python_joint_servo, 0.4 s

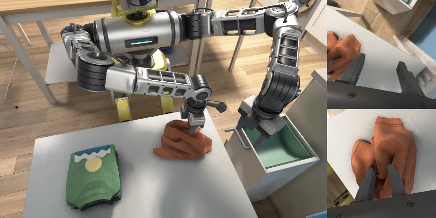R joints 107 -11 -109 82 -69 72 5, 366 126 798, 0 0 -100, 99 -15 0, 25. L joints 120 44 -118 86 112 -86 -35, 494 257 898, 0 0 -100, 95 31 0, 60. Torso joints 260. Base. Camera 748 -79 1439, -60 15 -79, 24 97 1
right.servo_j([1.862, -0.186, -1.899, 1.423, -1.211, 1.249, 0.081])
right.gripper.move(0.025)
left.servo_j([2.095, 0.761, -2.052, 1.506, 1.950, -1.499, -0.616])
left.gripper.move(0.060)
torso.move(0.260)
base.move(0.000, 0.000, 0.000)

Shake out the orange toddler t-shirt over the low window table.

right.servo_j([1.830, -0.203, -1.919, 1.408, -1.234, 1.228, 0.095])
